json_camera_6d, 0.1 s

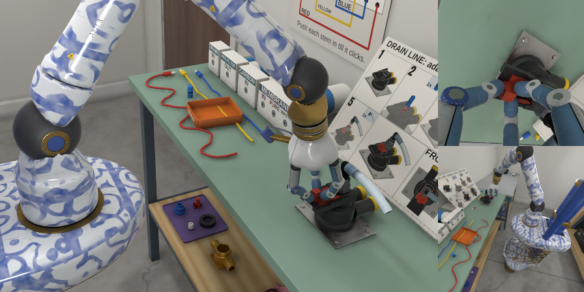R 188 86 949, 20 76 62, 87 -43 24, 14, tips 0 -18 146, 11 7 146, -12 7 147. Base. Camera 674, 3 -84 -54
{"arm": {"position": [0.188, 0.086, 0.949], "rotation": [-0.444, -0.493, 0.748, 0.873, -0.427, 0.237], "gripper": 0.014, "thumb": [0.000, -0.018, 0.146], "index": [0.011, 0.007, 0.146], "middle": [-0.012, 0.007, 0.147]}, "base": [0.000, 0.000, 0.000]}

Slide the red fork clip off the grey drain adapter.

{"arm": {"position": [0.183, 0.087, 0.947], "rotation": [-0.445, -0.494, 0.747, 0.872, -0.427, 0.238], "gripper": 0.000, "thumb": [0.000, -0.009, 0.143], "index": [0.001, 0.000, 0.141], "middle": [0.000, 0.000, 0.140]}, "base": [0.000, 0.000, 0.000]}
